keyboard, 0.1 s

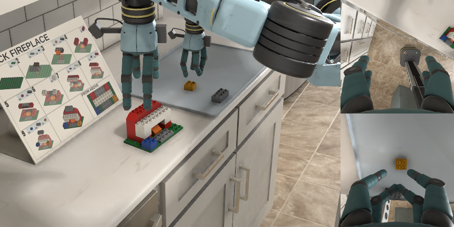R 69 733 1617, 0 100 -1, 42 1 91, 40, tips 18 -29 131, 19 28 131, -19 5 131, -19 -5 131. L -60 452 925, 0 100 0, 8 0 100, 112, tips 19 66 131, 19 -66 131, -19 -66 131, -19 66 131. Base. Camera 1726, -1 48 88, 100 1 0

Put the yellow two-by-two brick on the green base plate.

R> f6 w1 x1
